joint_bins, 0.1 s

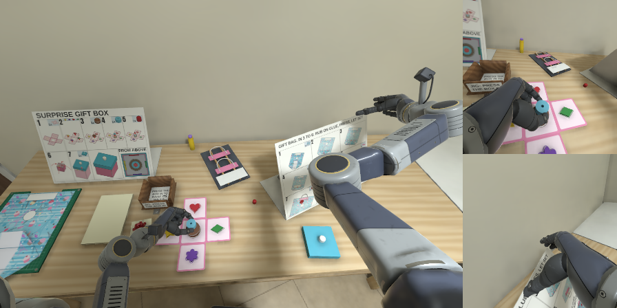R joints 1 73 68 64 -11 -67 4, 712 -425 1093, 62 54 -57, 65 -76 0, 96, tips 15 -12 123, 21 106 124, 4 106 125, -13 107 122, -28 104 102. L joints 4 -19 14 105 54 -55 -8, 400 157 817, 15 -69 -71, -98 -21 0, 14, tips 15 -27 124, 15 -66 125, 7 -45 63, -10 -43 55, -22 -41 50. Torso joints 609. Base. Camera 113 4 1471, 69 4 -73, 5 -100 0

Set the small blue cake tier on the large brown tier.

128 128 128 128 128 128 128 255 128 128 128 128 128 128 128 128 128 128 128 128 128 128 128 128 128 128 123 131 131 123 0 128 128 128 128 128 128 128 128 128 128 128 128 128 128 128 128 128 128 128
